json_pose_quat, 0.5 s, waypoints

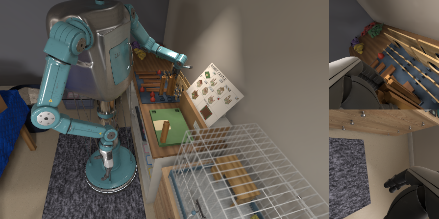R 156 -360 882, -53 -18 -83, 74 -57 -35, 96, tips 15 -12 123, 21 106 124, 4 106 125. L 353 486 1056, 1 0 -100, 43 -90 0, 24, tips 15 -28 124, 20 -68 125, 4 -67 125. Base. Camera 493 -785 1774, -10 75 -65, 95 26 15
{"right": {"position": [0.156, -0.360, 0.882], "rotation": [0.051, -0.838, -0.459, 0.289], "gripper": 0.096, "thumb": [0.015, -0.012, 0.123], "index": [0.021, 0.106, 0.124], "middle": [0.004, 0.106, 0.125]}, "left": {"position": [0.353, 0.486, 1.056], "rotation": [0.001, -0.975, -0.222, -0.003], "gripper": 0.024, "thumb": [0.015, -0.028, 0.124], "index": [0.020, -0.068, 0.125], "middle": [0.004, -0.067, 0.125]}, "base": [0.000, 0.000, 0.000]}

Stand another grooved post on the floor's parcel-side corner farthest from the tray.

{"left": {"position": [0.399, 0.410, 1.092], "rotation": [-0.002, -0.998, 0.068, -0.002], "gripper": 0.010, "thumb": [0.018, -0.061, 0.110], "index": [0.020, -0.045, 0.117], "middle": [0.004, -0.055, 0.121]}}
